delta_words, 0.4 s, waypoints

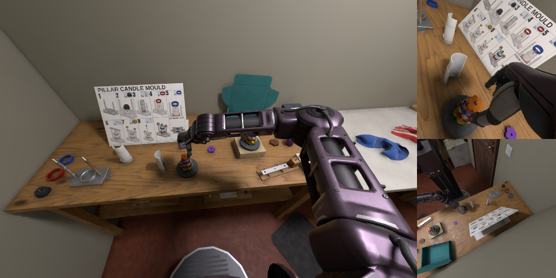R -98 435 351, -14 98 -11, -61 0 79, 35, tips 13 7 105, 12 71 106, 5 37 62, -8 35 54, -18 33 49. Base. Camera 571, 0 72 69, 100 0 0

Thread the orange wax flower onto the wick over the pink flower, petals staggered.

R right 26 up 76 near 41 tipaway 0 open 1t500499500i500501500m500500500r500499501l500500501 B500500500
